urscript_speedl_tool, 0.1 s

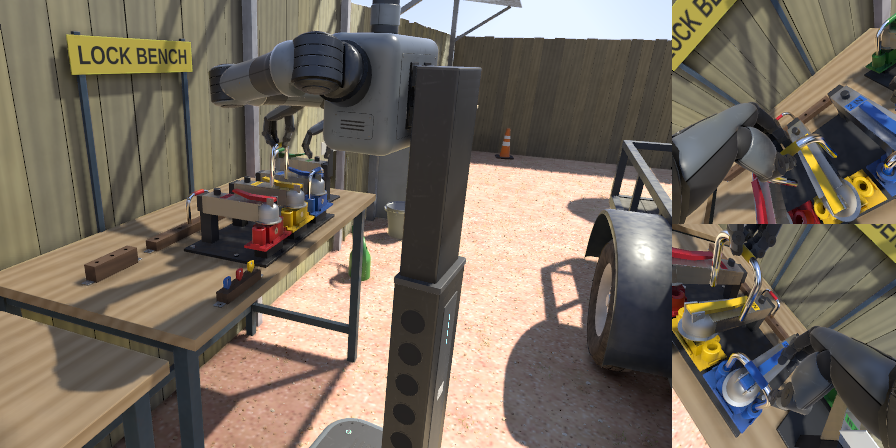R -53 333 1720, -1 100 -1, -100 -1 1, 40, tips 17 18 123, 26 75 124, 6 75 125, -15 75 121. L -169 267 1550, 0 100 -1, 93 0 -38, 9, tips 18 -33 123, 25 -59 125, 6 -58 124, -13 -56 121. Base. Camera 1437, 1 33 95, 100 -3 0

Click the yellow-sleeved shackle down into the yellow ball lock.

speedl(in_tool([0.000, 0.000, 0.000, 0.00, 0.00, 0.00]), a=5) # right
rq_move(149) # right
set_thumb([0.000, 0.000, 0.000]) # right
set_index([0.000, 0.000, 0.000]) # right
set_middle([0.000, 0.000, 0.000]) # right
set_ring([0.000, 0.000, 0.000]) # right
speedl(in_tool([0.005, 0.147, 0.118, 0.00, 0.00, 0.00]), a=5) # left
rq_move(255) # left
set_thumb([0.000, 0.000, 0.000]) # left
set_index([0.000, 0.000, 0.000]) # left
set_middle([0.000, 0.000, 0.000]) # left
set_ring([0.000, 0.000, 0.000]) # left
set_base([0.000, 0.000, 0.00])
